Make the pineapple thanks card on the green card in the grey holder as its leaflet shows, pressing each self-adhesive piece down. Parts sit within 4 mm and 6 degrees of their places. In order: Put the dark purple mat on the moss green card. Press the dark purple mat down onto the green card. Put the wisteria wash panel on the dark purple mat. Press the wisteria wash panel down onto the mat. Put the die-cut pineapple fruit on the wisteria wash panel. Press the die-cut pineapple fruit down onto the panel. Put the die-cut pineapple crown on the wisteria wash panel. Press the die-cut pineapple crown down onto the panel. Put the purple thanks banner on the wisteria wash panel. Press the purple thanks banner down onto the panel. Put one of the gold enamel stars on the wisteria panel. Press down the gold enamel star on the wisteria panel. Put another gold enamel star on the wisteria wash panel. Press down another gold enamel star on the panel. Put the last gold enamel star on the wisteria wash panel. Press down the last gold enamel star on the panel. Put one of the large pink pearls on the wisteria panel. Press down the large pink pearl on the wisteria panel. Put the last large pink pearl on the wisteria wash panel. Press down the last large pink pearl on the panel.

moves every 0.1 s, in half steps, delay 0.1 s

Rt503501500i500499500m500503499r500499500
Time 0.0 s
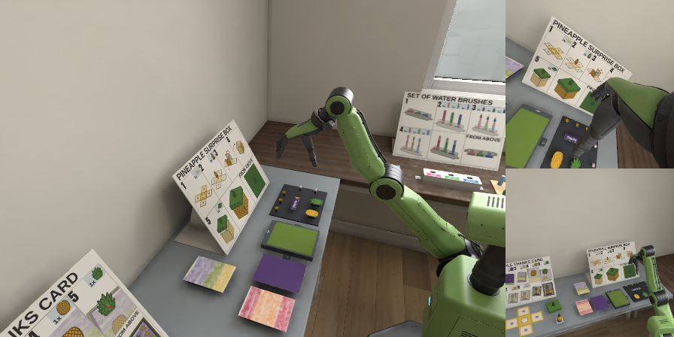C532 R531620456500600500411500546096t515488623i521606624m504606625r487607622e595629435

Rt500511501m500510498r500490501
Ri501485503r499481503
Ri502481504r497481502
Ri503481503m500502500r497481501
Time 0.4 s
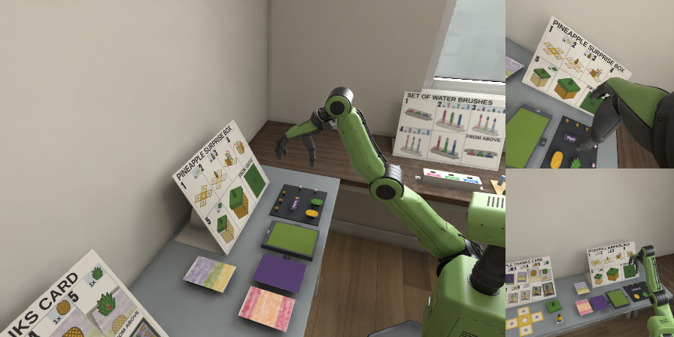C532 R531620456500600500411500546096t516497624i521601625m504614624r487597623e595629435

Ri502481501r499481499
Ri500481499r501482498
Ri499481498r502482496
Ri498482496r502483495
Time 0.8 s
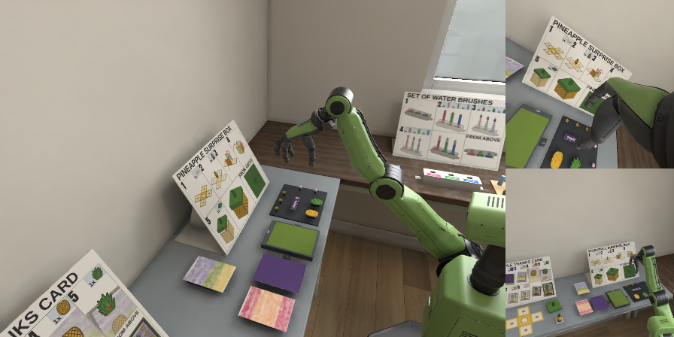C532 R531620456500600500411500546082t515499624i524575628m504617624r485572623e595629435

Ri498482495r502484494
Ri498483493r502484492
Ri498483492r502485491
Ri499488493r502486490
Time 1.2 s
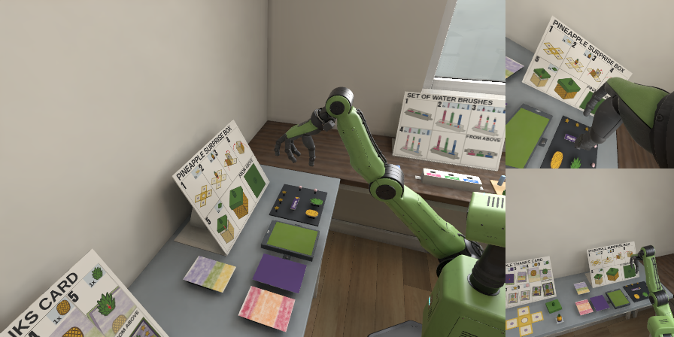C532 R531620456500600500411500546069t515499624i521549621m504617624r488548614e595629435

Ri499491494r503487489
R500498500i499495495r502488488
R500494500i499496495r501491489e500494500
R500486500i500497496r501495491e498488501
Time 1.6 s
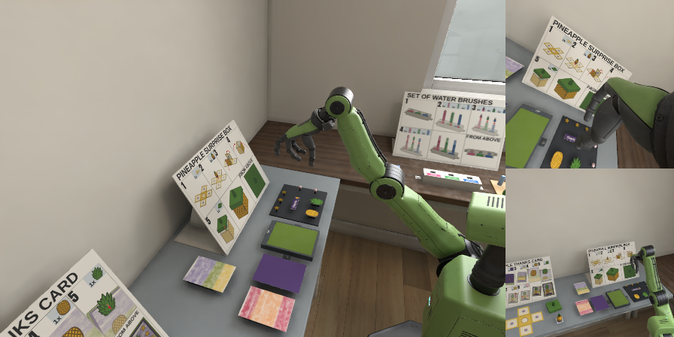C532 R531620456500600500411500546063t515499624i520537613m504617624r491532600e595629435

R500480500i500498495r500498493e498480501
R500472500i500498495r500499494e500472500
R500466500i500498495r500500495e500466500
R500458500i500498495r500500495e502458499
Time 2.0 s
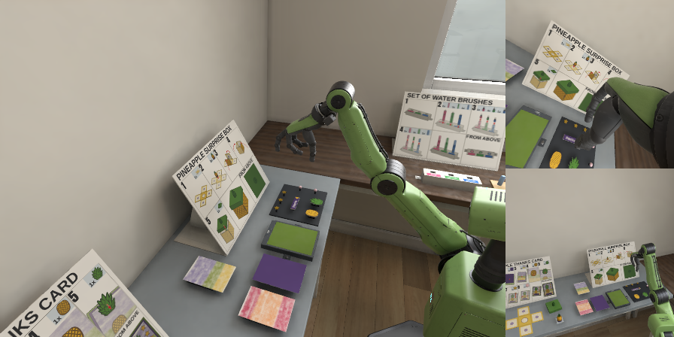C532 R531615456500600500411500546061t515499624i520534606m504617624r491528590e595625435

R500454500i500498495r500501495e506448495
R500448500i500498495r500501495e517434490
R499444498i500498494r500501495e522430489
R499446498i500499495r500501495e511442494
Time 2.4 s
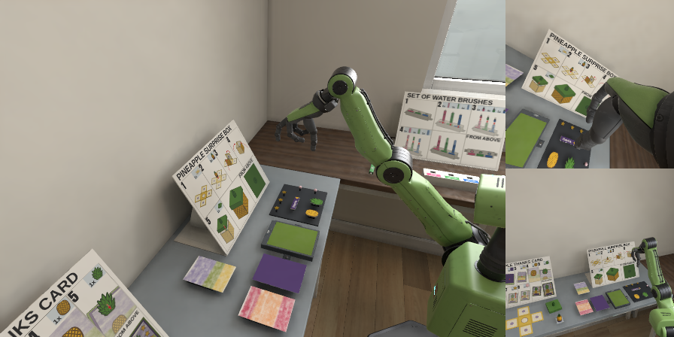C532 R531605456500600500412500547060t515499624i520532600m504617624r491529584e597614434

R499450498i500499495r500501495e502452499
R498454501i500500495e500454500
R498450501i500500495e504448499
R500450500i500500495e502452499
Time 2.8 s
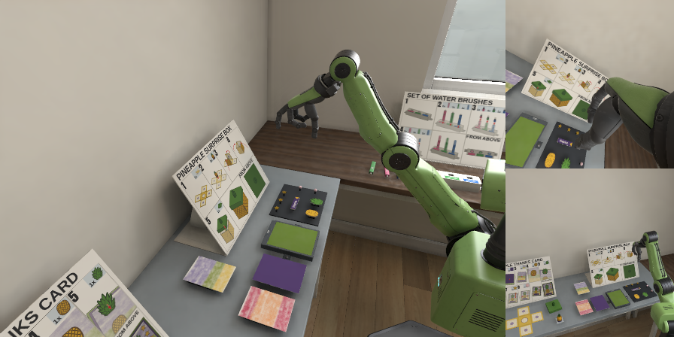C532 R531596456500600500412500547059t515499624i520530594m504617624r491530578e598603433

R500452500i500500495e498456501
R498454501i500500495e498456501
R498452501i500501495e500454500
R500450500i500501496e502452499
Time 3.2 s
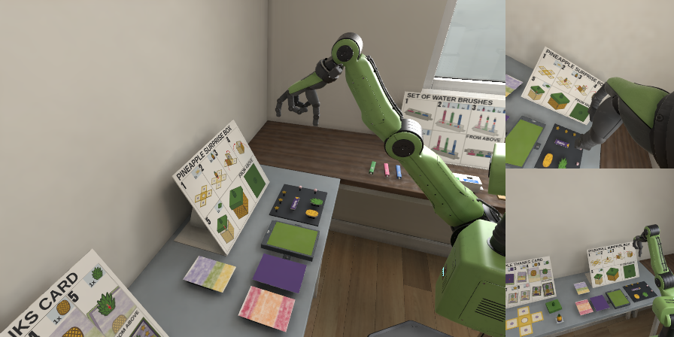C532 R531585456500600500412500547060t515499624i520531586m504617624r491530578e598593434

R500450500e502452499
R500450500e503450498
R499450498e503450498
R499454498e498456501
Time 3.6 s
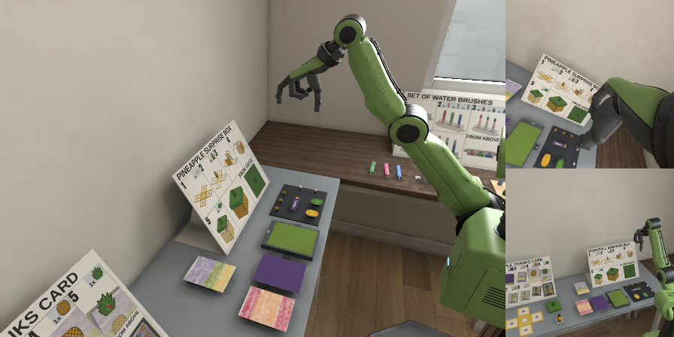C532 R531575456500600500412500547060t515499624i520532583m504617624r491530578e598583433

R497454500e498456501
R498452501e502452499
R500448500e503450498
R502448499e503450498
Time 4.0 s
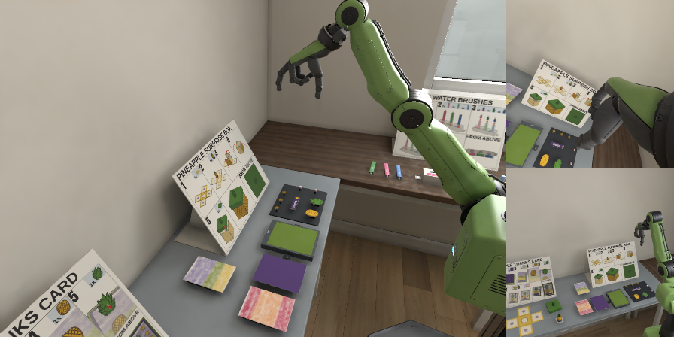C532 R531566456500600500412500547060t515499624i520532583m504617624r491530578e598573433

R500450500e502452499
R498452501e502452499
R498454501e500454500
R500452500e498456501
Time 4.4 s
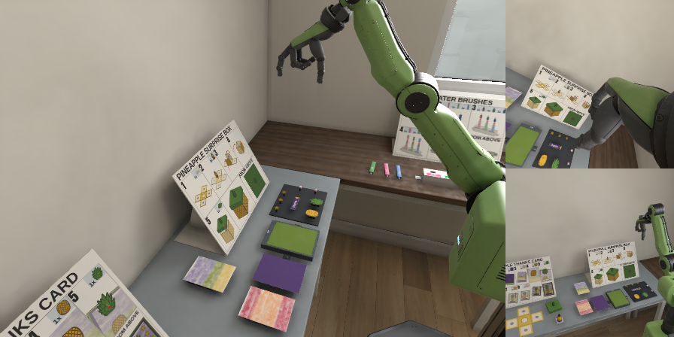C532 R531555456500600500412500547060t515499624i520532583m504617624r491530578e599563433

R500454500e497458502
R500452500e502454499
R500450500e503450498
R499450498e503450498
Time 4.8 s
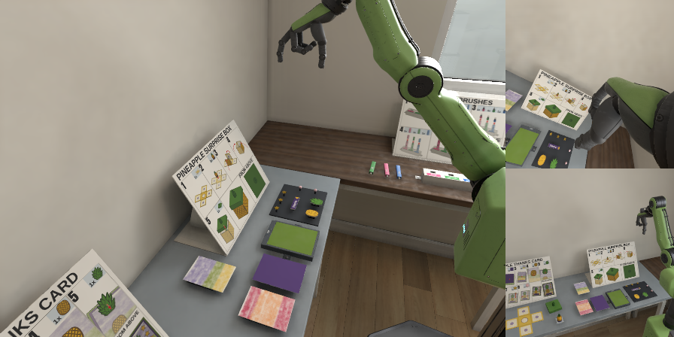C532 R531545456500600500412500547060t515499624i520532583m504617624r491530578e598553434

R499452498e500454500
R499452498e500454500
R500452500e498456501
R500450500e502452499
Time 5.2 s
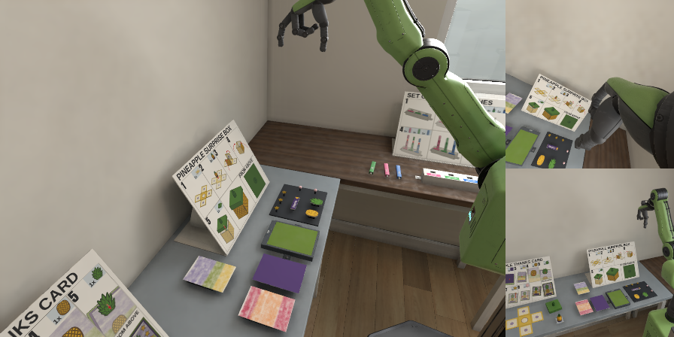C532 R531535456500600500412500547060t515499624i520532583m504617624r491530578e598543433

R500452500e502452499
R500454500e495460504
R500462500e483476510
R498468501e480484510
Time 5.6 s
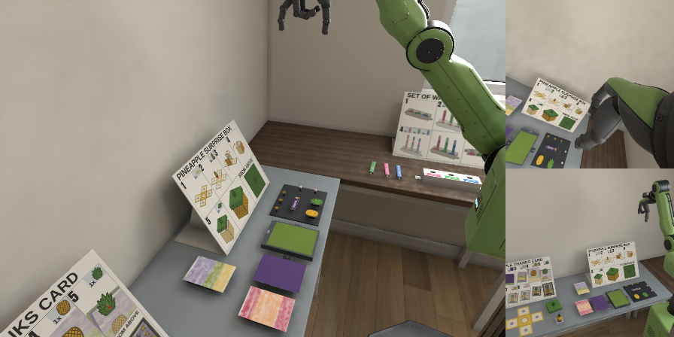C532 R531525456500600500411500546060t515499624i520532583m504617624r491530578e598534434

R498476501e489484506
R500482500e498484501
R502490499e502490499
Re502496499
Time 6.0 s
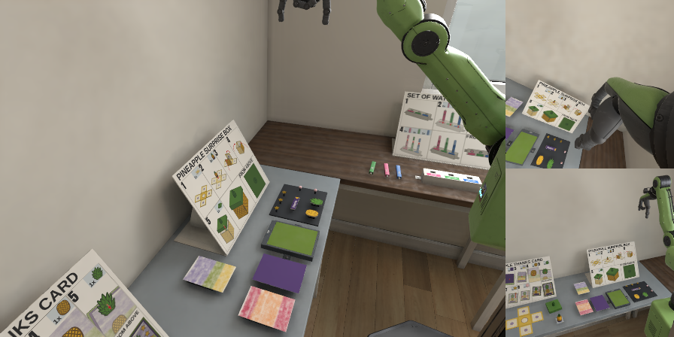C532 R531521456500600500411500546060t515499624i520532583m504617624r491530578e595530435

hold
hold
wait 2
B500500503
B500500511
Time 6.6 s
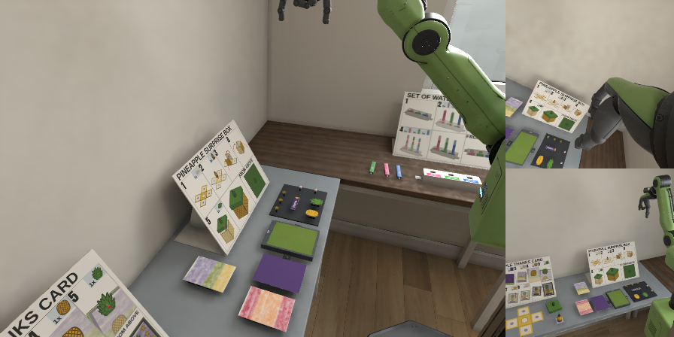C532 R531520456500600500411500546060t515499624i520532583m504617624r491530578e595530435

B501500522
R498500497 B501500533
B502500542
B502500551
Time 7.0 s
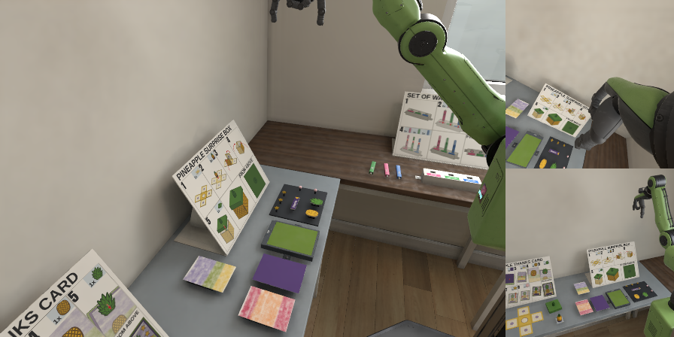C532 R525521447500600500408500540060t515499624i520532583m504617624r491530578e591530432

R501498497 B502500559
B502500567
B503500573
R498500496 B503500578
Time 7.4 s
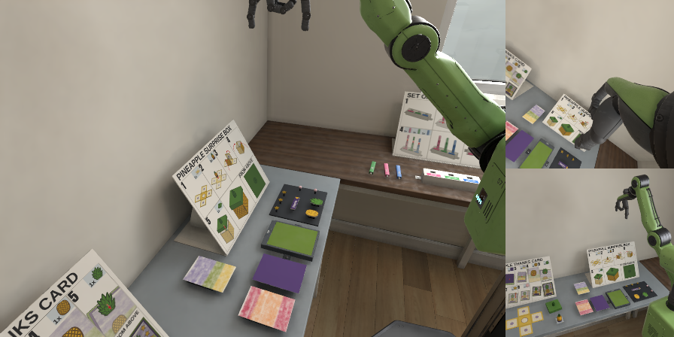C532 R512520424500600500403500523060t515499624i520532583m504617624r491530578e581530421

B503500581
B503500583
B503500585
B503500585
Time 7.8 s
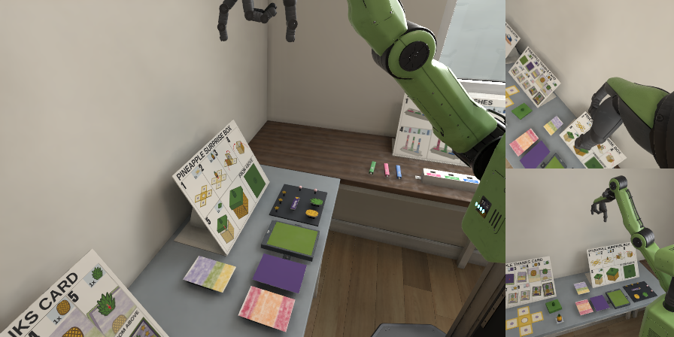C532 R502520390500600500400500500060t515499624i520532583m504617624r491530578e570530404

B503500583
B503500579
B503500575
B503500569
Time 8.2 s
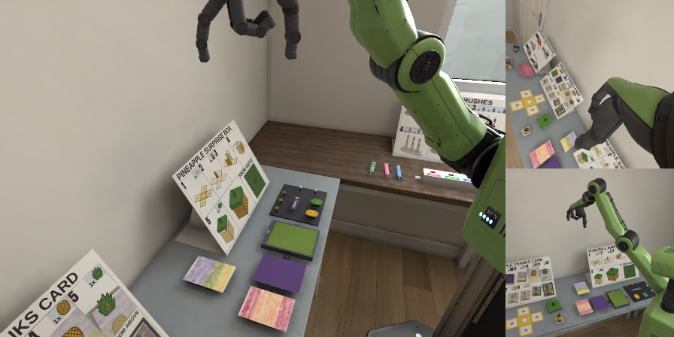C532 R500520354500600500403500477060t515499624i520532583m504617624r491530578e563529384

B502500563
B502500554
R502498502 B502500546
B501500536
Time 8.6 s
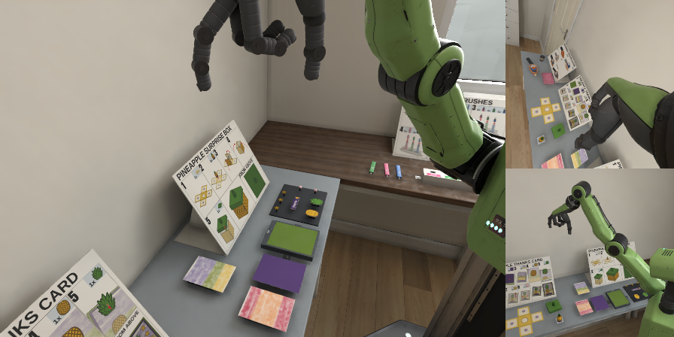C532 R504520328500600500408500460060t515499624i520532583m504617624r491530578e561529367

R499500504 B501500527
B501500515
R499500504
hold
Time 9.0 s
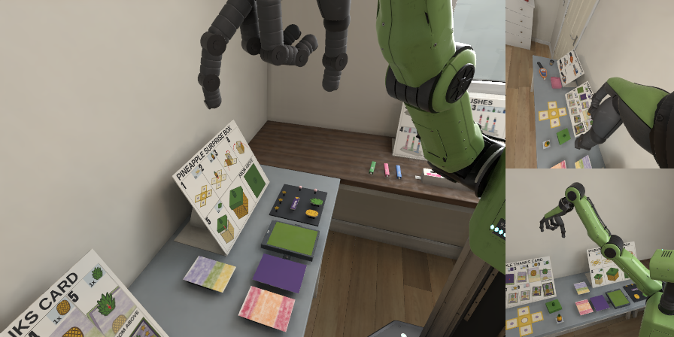C532 R507520319500600500411500454060t515499624i520532583m504617624r491530578e561529360

hold
hold
hold
R482504502495502503500
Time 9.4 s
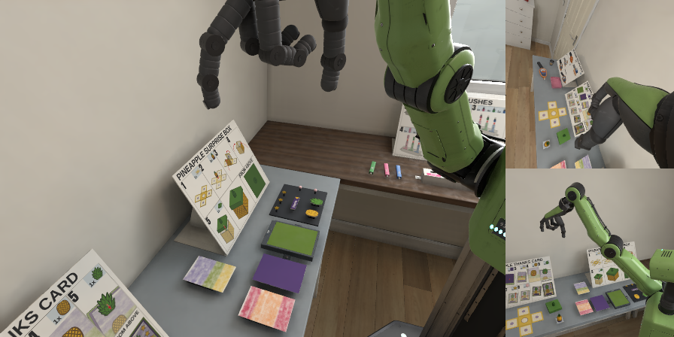C532 R506520319500600500411500454060t515499624i520532583m504617624r491530578e560530360

R461508510489504507500
R437516519484508511500
R422524526481510513500
R416534535480514515500
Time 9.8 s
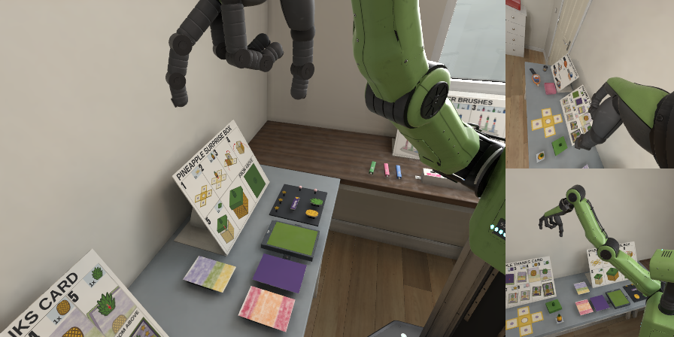C532 R497522321494599491410491458060t515499624i520532583m504617624r491530578e554535361

R416542544480516515500
R419550553482518515500
R423554559485518514500
R430558563489518515500
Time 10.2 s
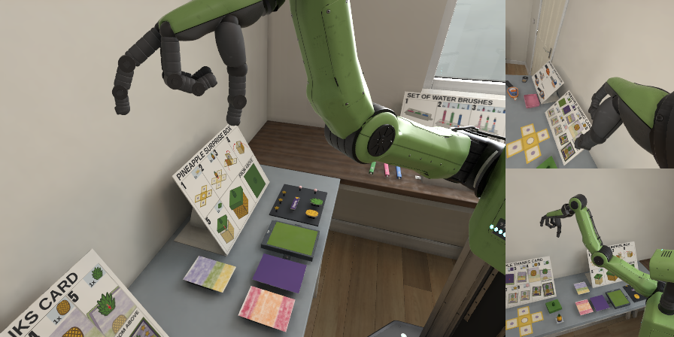C532 R482530329484597481407478469060t515499624i520532583m504617624r491530578e542552364

R439560564491518514500
R446564568492520512500
R451566572494520513500
R456568574497520514500
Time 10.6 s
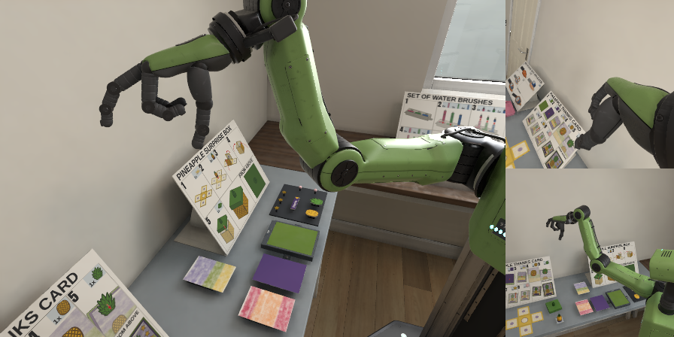C532 R467544344470592477407466486060t515499624i520532583m504617624r491530578e533571370

R464570575500520513500
R470572576503520511500
R476572578504518512500
R482572580506518513500
